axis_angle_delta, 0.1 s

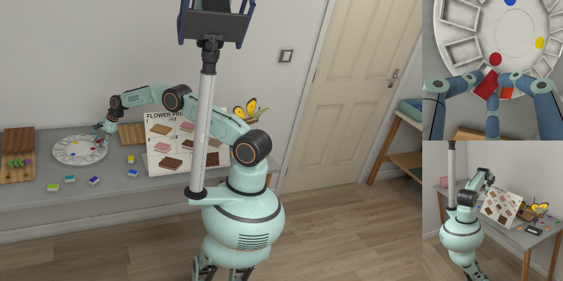R 466 617 61, 9 40 -91, 94 26 21, 25, tips 0 -23 146, 14 8 144, -20 12 146. Base. Camera -1130 420 1113, 82 -19 -54, -15 -98 12

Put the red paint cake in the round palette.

position: 0.0 0.0 -0.3; rotation: 0.64 -0.75 0.19 0.1; gripper: 1.0; thumb: 0.0 0.5 -0.2; index: 0.0 0.0 0.0; middle: 0.5 -0.6 -0.3
base: 0.0 0.0 0.0
